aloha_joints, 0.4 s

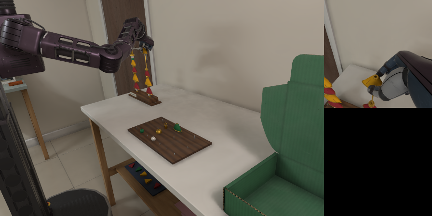R joints 64 22 -49 87 54 -66 55, 614 21 296, -2 56 -83, 100 8 3, 6, tips 13 27 104, 13 54 105, 6 38 53, -8 36 47, -19 36 43. Torso joints 712. Base. Camera 110 -1112 458, 42 83 -38, 87 -48 -9
[1.114, 0.386, -0.849, 1.511, 0.944, -1.160, 0.958, 0.08, 0.013, 0.027, 0.104, 0.013, 0.054, 0.105, 0.006, 0.038, 0.053, -0.008, 0.036, 0.047, -0.019, 0.036, 0.043, 0.712, 0.000, 0.000, 0.000]

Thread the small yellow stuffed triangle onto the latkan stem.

[1.067, 0.388, -0.859, 1.504, 0.920, -1.115, 0.945, 0.00, 0.015, 0.040, 0.100, 0.015, 0.042, 0.102, 0.006, 0.038, 0.053, -0.008, 0.036, 0.047, -0.018, 0.036, 0.042, 0.712, 0.000, 0.000, 0.000]
